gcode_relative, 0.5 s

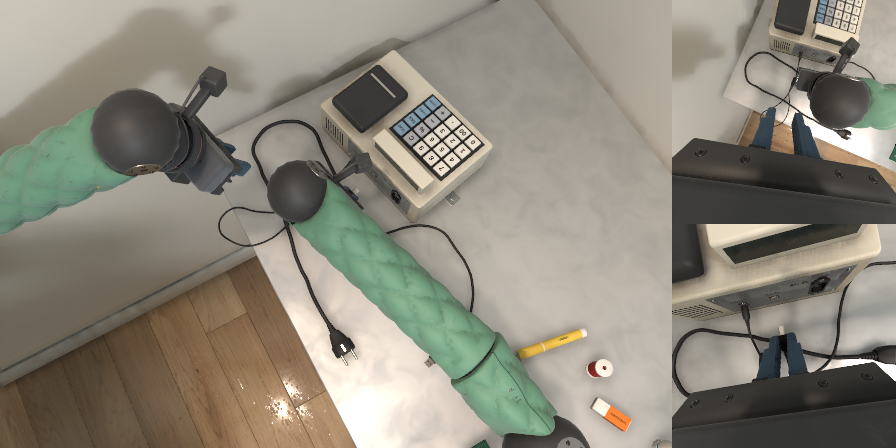R 882 -161 52, 37 -28 -89, -59 -81 1, 11. L 820 -11 271, 32 -25 -91, -60 -80 1, 24. Camera 528 -223 1005, 30 7 -95, 21 -98 0

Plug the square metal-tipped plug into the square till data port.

T1 G91 G1 X14.1 Y-8.3 Z-0.3 A0.1 B-0.2 C-0.8 S0.0
T2 G91 G1 X0.1 Y0.3 Z0.0
